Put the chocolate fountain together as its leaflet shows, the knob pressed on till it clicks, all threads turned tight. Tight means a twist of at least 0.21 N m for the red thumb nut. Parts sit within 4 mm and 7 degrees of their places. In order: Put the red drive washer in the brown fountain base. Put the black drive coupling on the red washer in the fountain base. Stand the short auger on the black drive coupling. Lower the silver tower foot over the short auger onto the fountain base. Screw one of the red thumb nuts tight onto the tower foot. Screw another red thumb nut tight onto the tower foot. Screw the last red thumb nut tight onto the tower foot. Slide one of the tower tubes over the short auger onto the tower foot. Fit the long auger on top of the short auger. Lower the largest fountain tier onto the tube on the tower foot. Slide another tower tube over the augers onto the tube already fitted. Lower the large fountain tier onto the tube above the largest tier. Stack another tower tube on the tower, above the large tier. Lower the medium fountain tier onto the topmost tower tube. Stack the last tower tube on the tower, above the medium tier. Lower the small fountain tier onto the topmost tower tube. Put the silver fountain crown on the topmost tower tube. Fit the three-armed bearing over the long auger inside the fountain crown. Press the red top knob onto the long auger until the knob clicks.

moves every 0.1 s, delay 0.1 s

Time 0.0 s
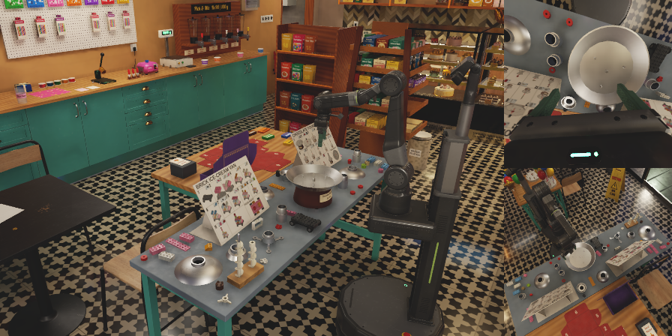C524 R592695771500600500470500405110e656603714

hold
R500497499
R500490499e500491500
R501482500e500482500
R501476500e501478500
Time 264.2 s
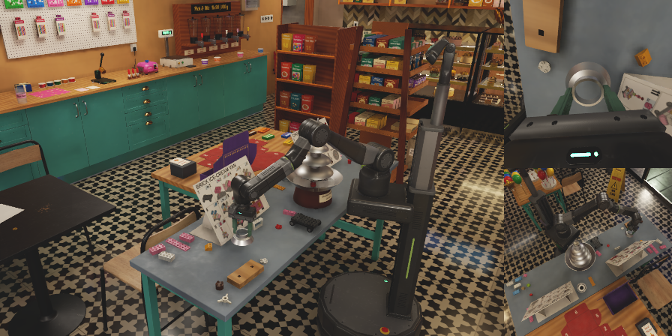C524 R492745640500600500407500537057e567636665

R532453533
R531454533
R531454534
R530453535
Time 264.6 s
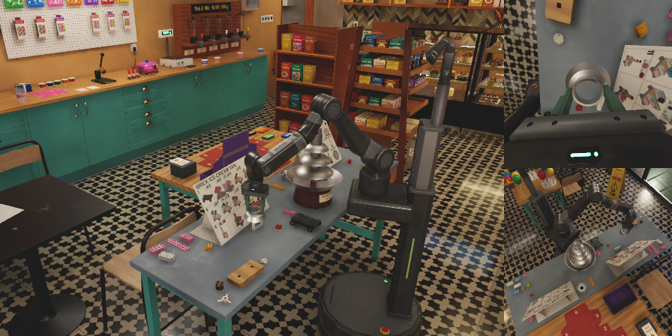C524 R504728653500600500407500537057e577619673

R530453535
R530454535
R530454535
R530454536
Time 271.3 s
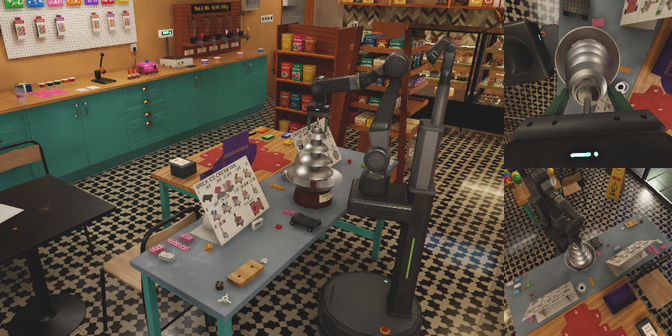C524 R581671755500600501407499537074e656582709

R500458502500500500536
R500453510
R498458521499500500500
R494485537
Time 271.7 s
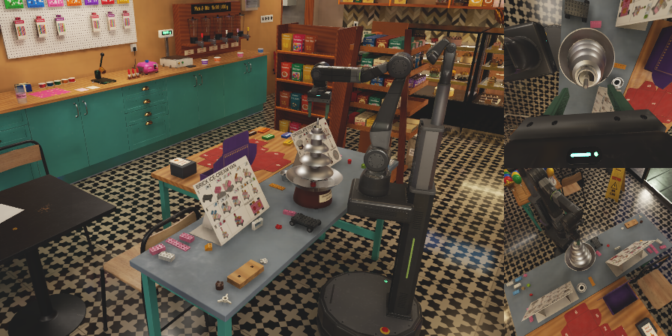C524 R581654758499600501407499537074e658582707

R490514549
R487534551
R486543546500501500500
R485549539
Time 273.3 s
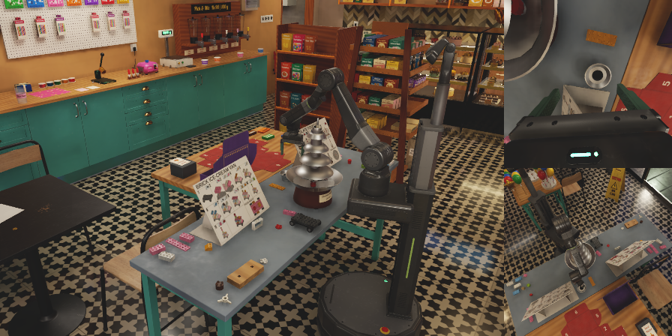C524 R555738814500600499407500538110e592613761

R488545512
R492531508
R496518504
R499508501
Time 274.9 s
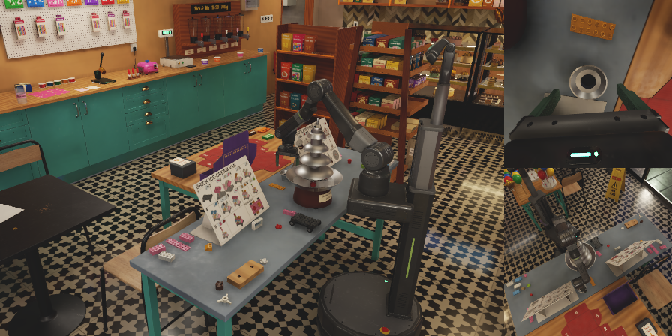C524 R551754819500600500407500538110e584625769

R501518499
R501522499500499499500
R501519499
R500513499
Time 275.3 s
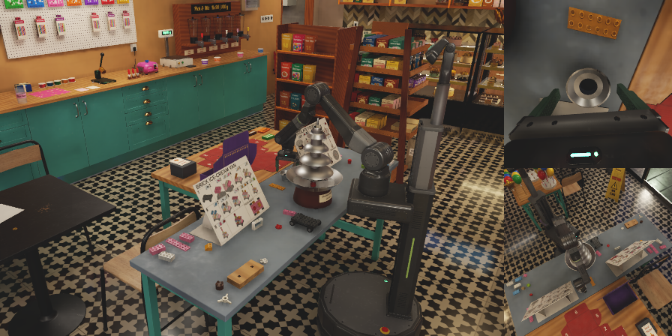C524 R551763819501600499407501537110e581630771

hold
R501501499
hold
hold
R500499499500500500460
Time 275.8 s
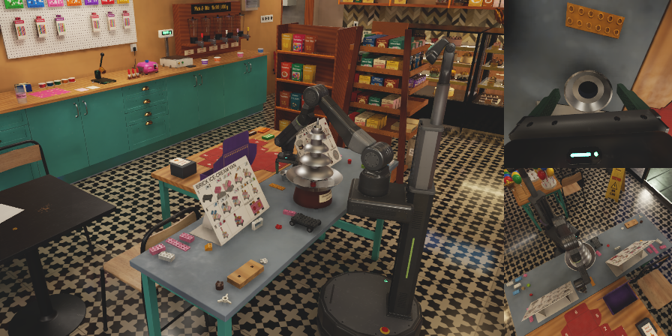C524 R551765819501600499407501537110e580632772

R500499499500500500460
R501499499501500501460
hold
R501499499500500500500
R500499499500500500460
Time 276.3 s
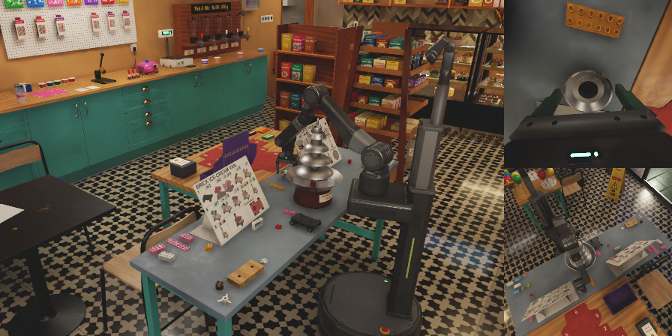C524 R551765819500600500407500537093e580631772

R500499499500500500490
R500499499500500500490
R500499499500500500490
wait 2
R501499499
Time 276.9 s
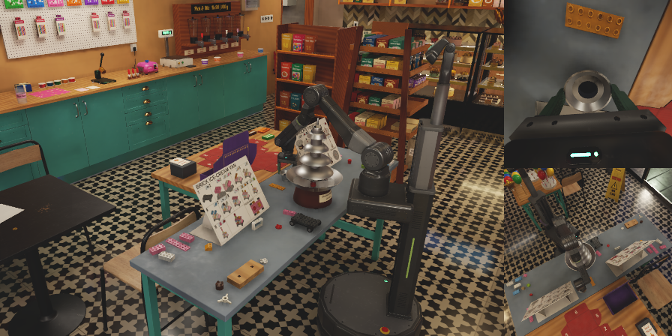C524 R551765819500600500407500537084e580631772

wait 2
R501492499
R501483498
R501468496
R501455492
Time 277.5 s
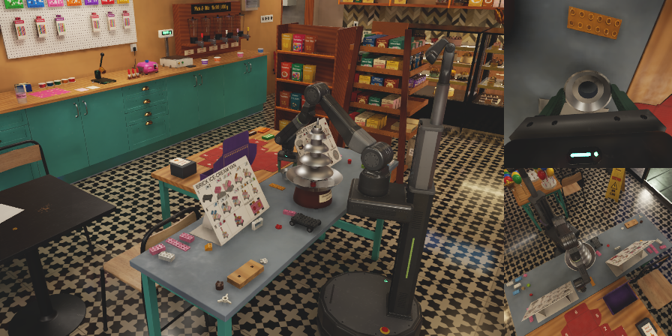C524 R551760819500600500407500537084e581629771

R503444488
R504439485
R504437484
R503437484
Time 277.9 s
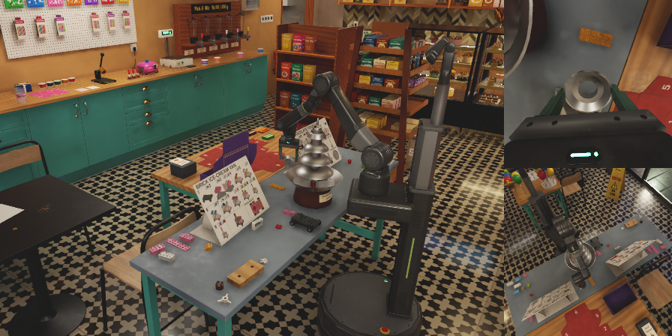C524 R552732813500600500407500537084e593610758

R504436486
R506436487
R507436490
R508436494
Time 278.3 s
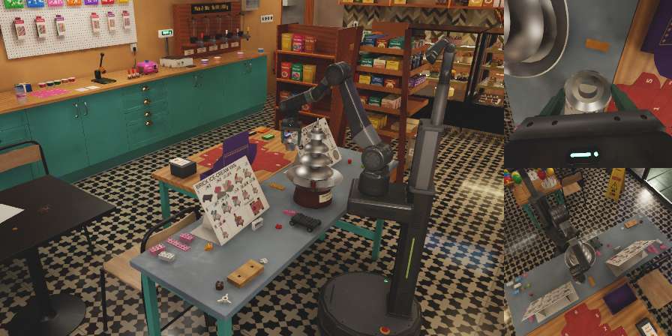C524 R555704807500600500407500537084e605597746

R511437502
R514438509
R517440515
R519442519
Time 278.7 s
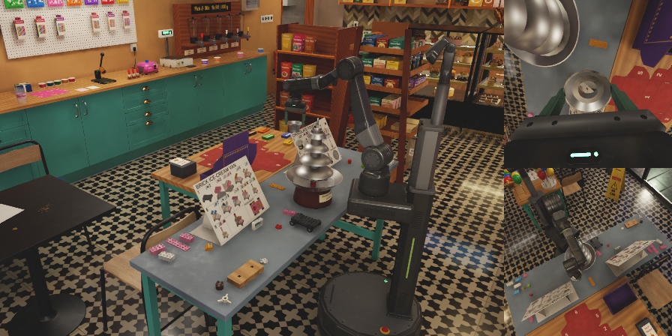C524 R559680810500600500407500537084e613592741

R520442520
R519442518
R517447514
R514454511
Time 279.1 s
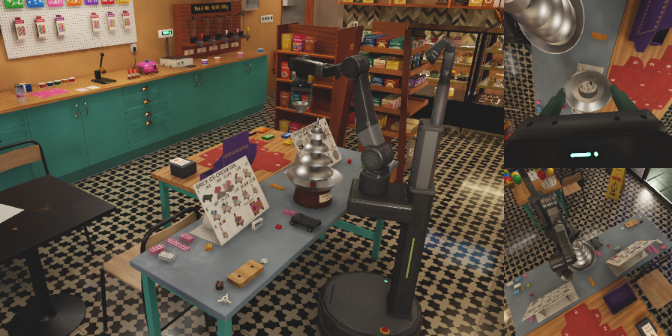C524 R568652819500600500407500537084e620590742

R509467507
R506480503
R503490500
hold
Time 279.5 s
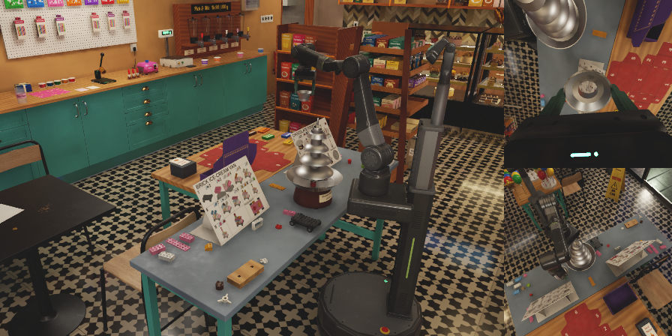C524 R571642821500600500407500537084e620590743

hold
hold
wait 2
B499506500
B497517500
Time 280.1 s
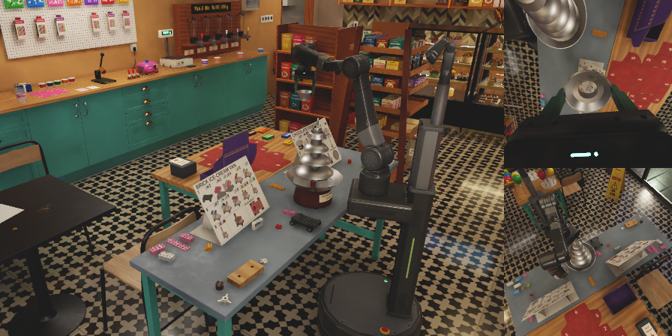C524 R571642821500600500407500537084e620590743

B496530500
B494541500
B493550500
R501499499 B492557500
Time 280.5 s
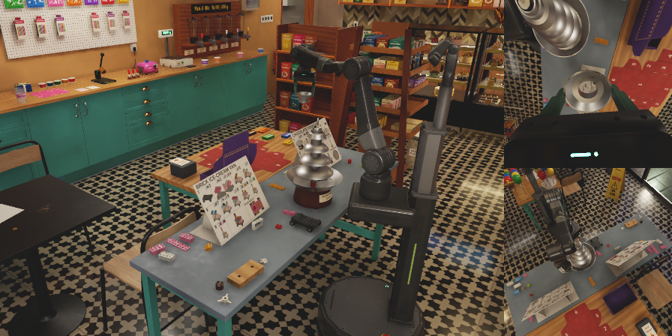C524 R569642807500600500407500537084e618590731

B491561499
B491562499
B491560500
B492557500
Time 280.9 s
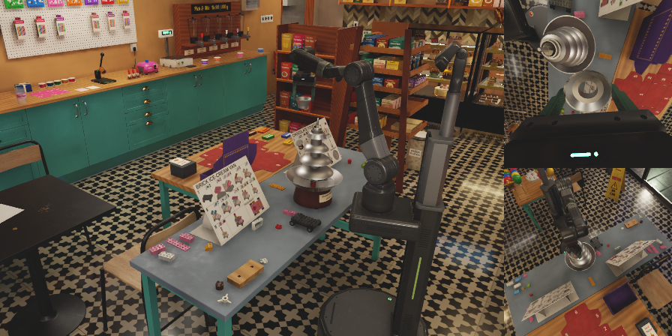C524 R565642780500600500407500537084e614590705

B492552500
B494544500
B495533500
B497522500
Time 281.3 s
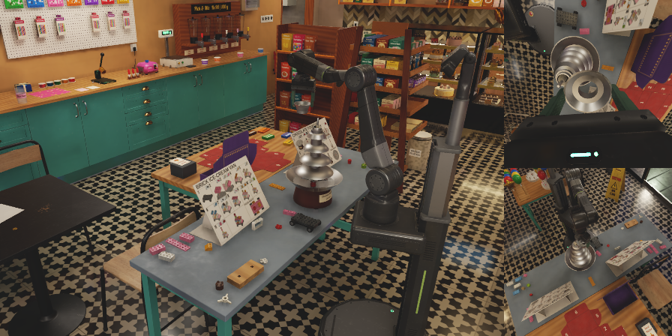C524 R562642758500600500407500537084e611591682

hold
hold
hold
hold
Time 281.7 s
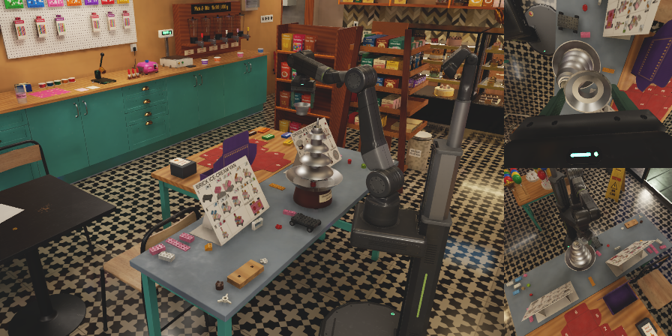C524 R561642755500600500407500537084e610591676

hold
R506497498
R512496499
R523493500
